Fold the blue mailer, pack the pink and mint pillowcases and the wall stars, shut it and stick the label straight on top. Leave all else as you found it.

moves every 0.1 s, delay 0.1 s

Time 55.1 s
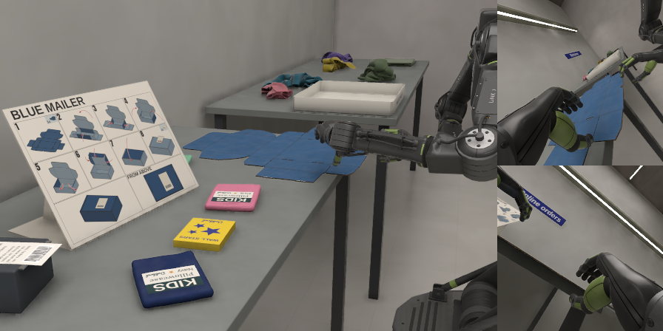C518 R601619651413541527461409512037t515521624i521573625m504573625r488573622l473575609e674598705 L556603598498579562503562421057t515489624i521417626m504417625r488417622l472415609e614578505

Re523507495
Re529508492 L501499501
Re530508491
Re529507489
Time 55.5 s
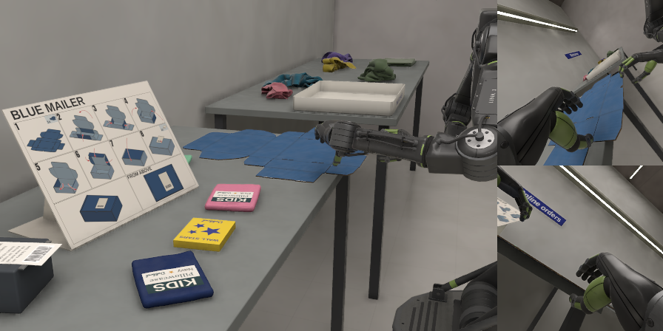C518 R601619651413541527461409512037t515521624i521573625m504573625r488573622l473575609e685601702 L556603598498579562503562421057t515489624i521417626m504417625r488417622l472415609e614579505

Re528506487
Re528506485
R501500501e525505486
Re515503491
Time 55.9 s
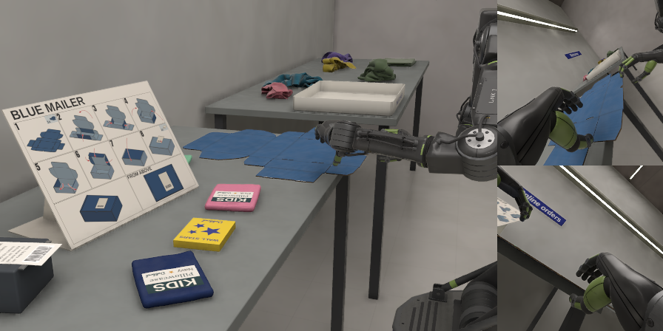C518 R601619651413541527461409512037t515521624i521573625m504573625r488573622l473575609e697603696 L557604598498579562503562421057t515489624i521417626m504417625r488417622l472415609e614579505

hold
hold
R489500505501500502500
R478500508501500504500
